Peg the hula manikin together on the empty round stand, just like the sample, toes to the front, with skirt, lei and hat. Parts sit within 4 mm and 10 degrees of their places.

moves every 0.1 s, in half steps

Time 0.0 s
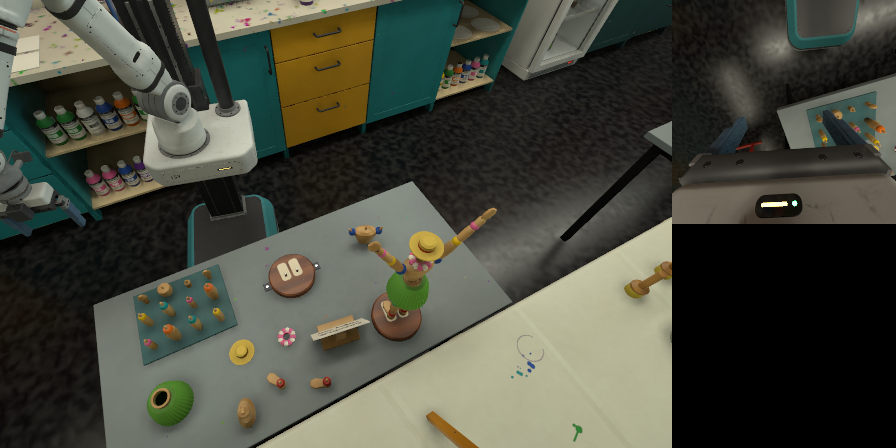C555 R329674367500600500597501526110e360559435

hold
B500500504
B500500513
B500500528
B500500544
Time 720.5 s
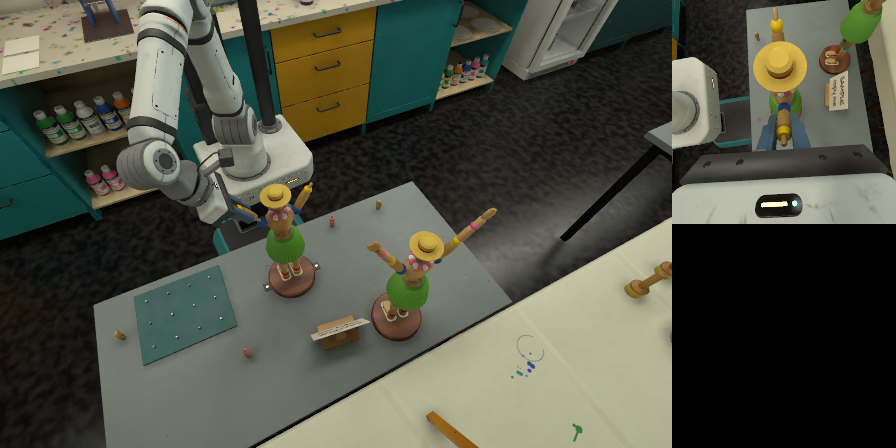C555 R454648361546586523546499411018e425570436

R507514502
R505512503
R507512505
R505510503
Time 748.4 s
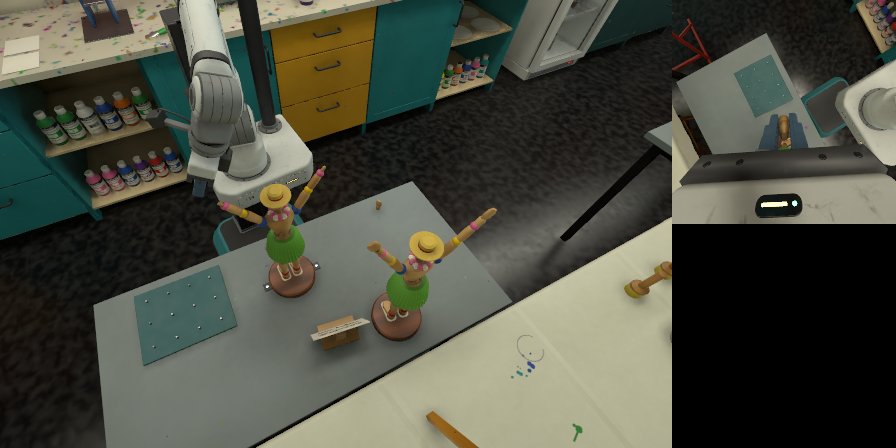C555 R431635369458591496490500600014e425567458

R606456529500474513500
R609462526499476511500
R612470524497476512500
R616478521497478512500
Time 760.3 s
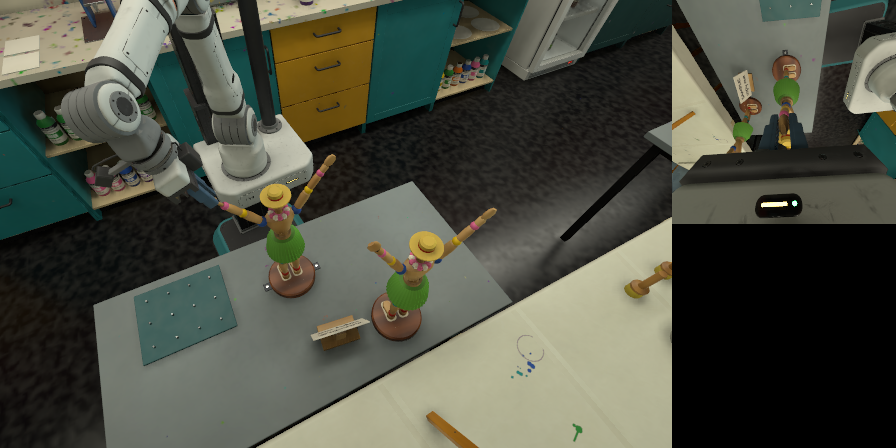C555 R441628355533594512455505589014e424569440

R506512501
R508512504
R508512504
R507512502
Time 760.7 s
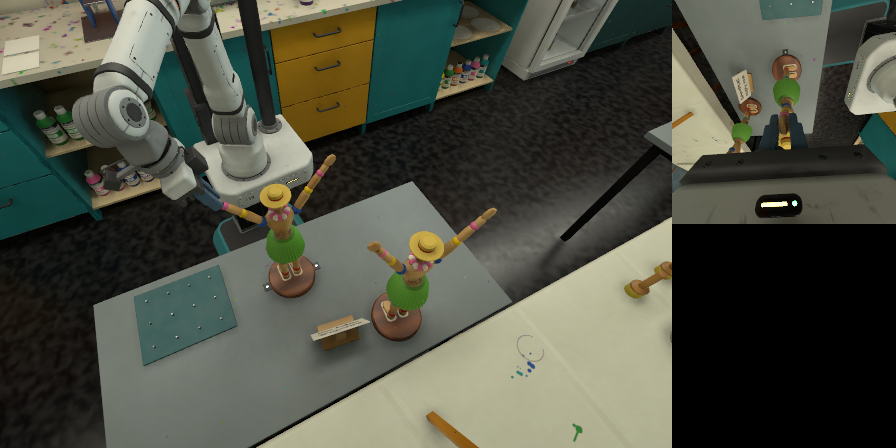C555 R443631355533594512455505589014e424569441

R506510501
R504508502
hold
R501500502
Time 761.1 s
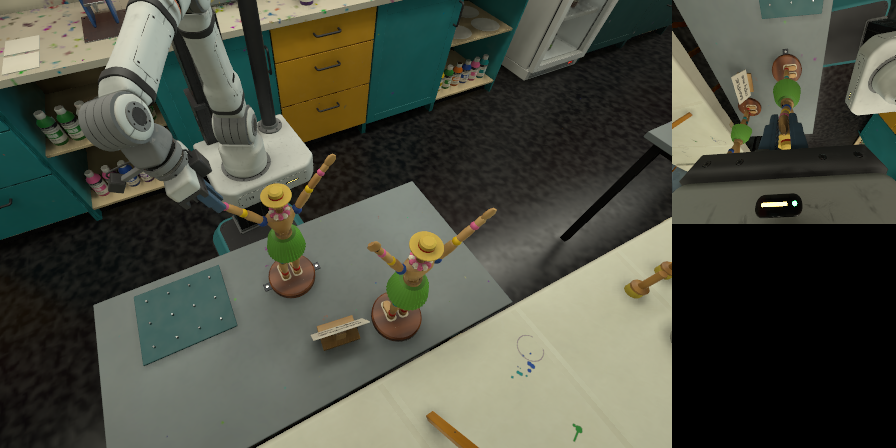C555 R444632355533594512455505589014e424569441

hold
hold
R500500500500500500532
hold
hold
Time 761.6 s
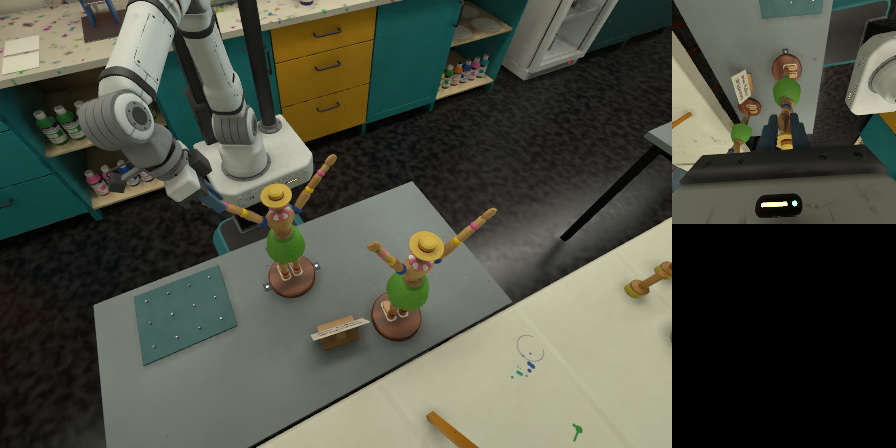C555 R444632356533594512455505589017e424569441

hold
hold
R500500500
hold
hold
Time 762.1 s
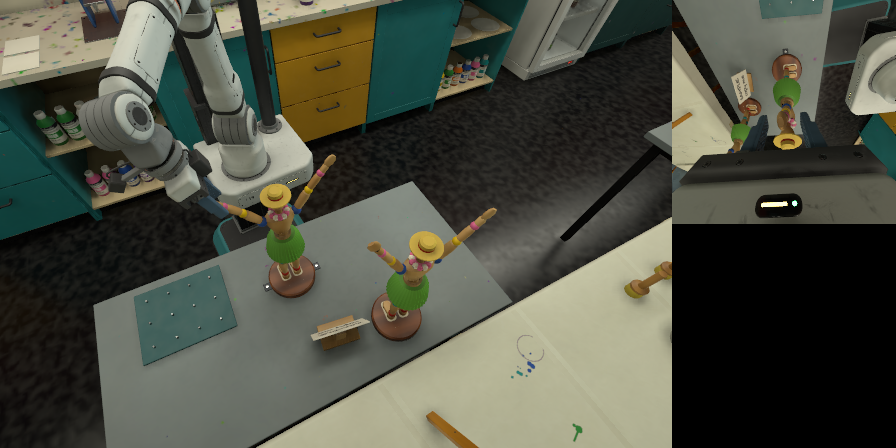C555 R444632356533594512455505589046e424569441

R497494500
R496488498
R493480498
R490472497
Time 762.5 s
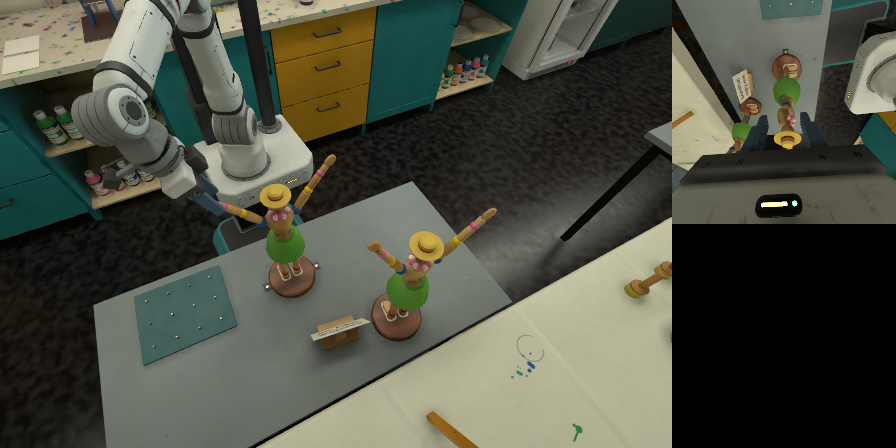C555 R443629355533594512455505589046e424569441

R486462495
R484454492
R481448492
R479444493
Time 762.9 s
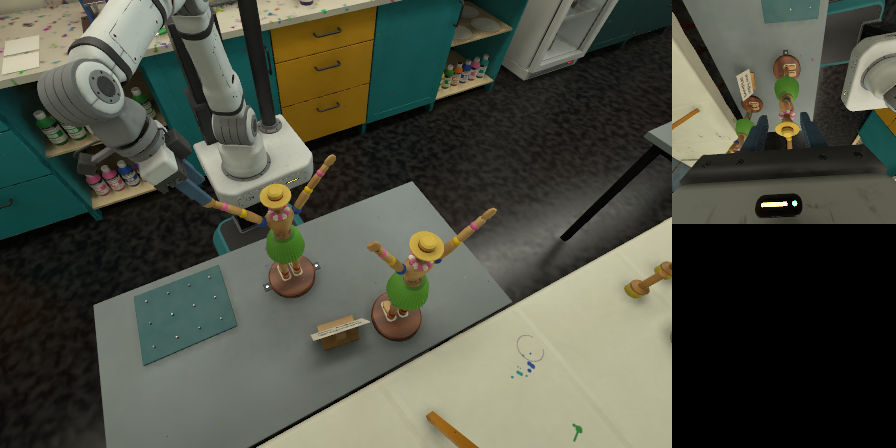C555 R440620354533594511455505589046e424569440

R479440493
R481442492
R484450492
R486462495
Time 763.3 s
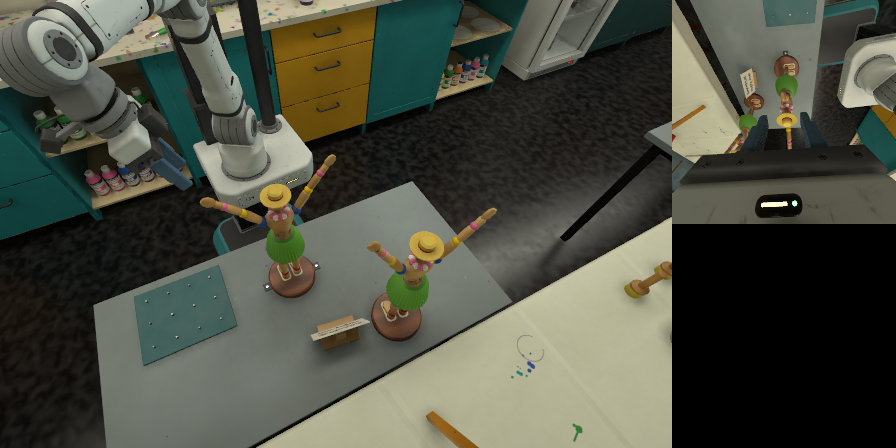C555 R435607352533594511455505589046e423570437

R490474497
R496486498
R499494498
hold
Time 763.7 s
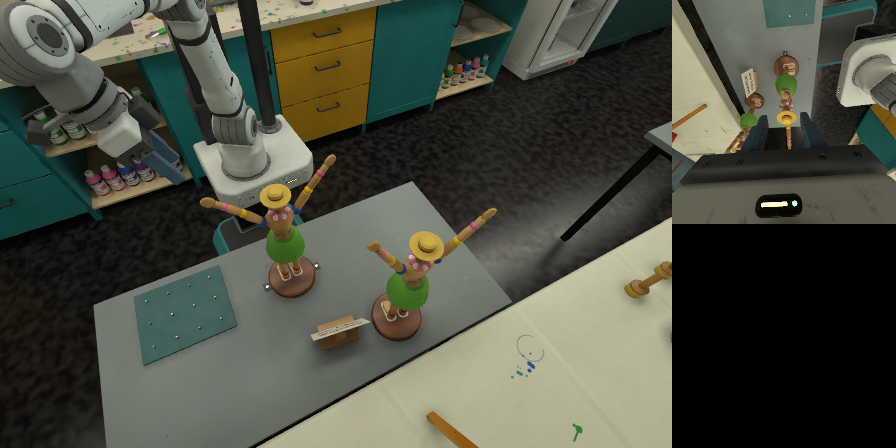C555 R434604352533594512455505589046e422570435

hold
hold
hold
hold
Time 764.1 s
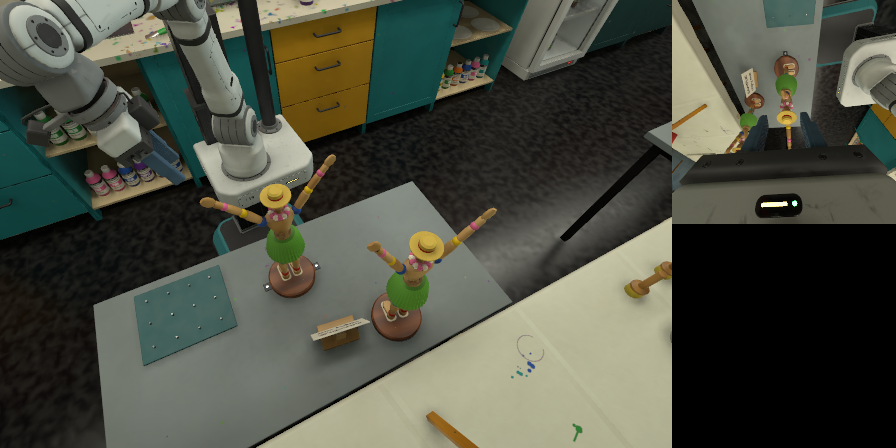C555 R434604352533594512455505589046e422570435

hold
hold
hold
hold
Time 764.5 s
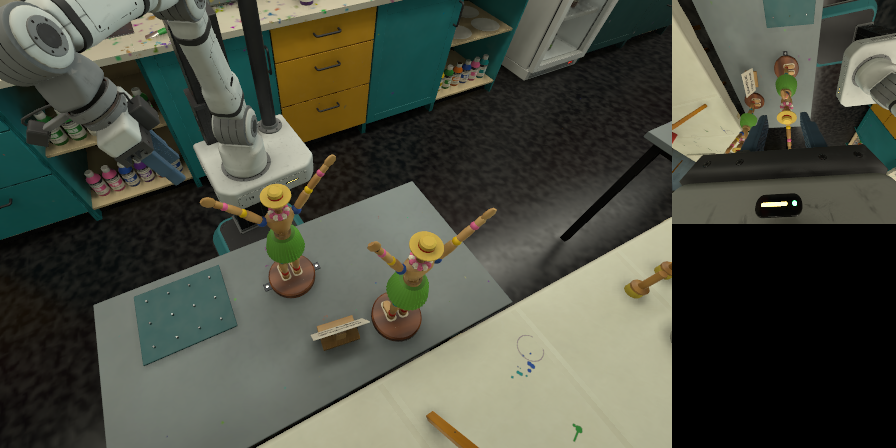C555 R434604352533594512455505589046e422570435

done
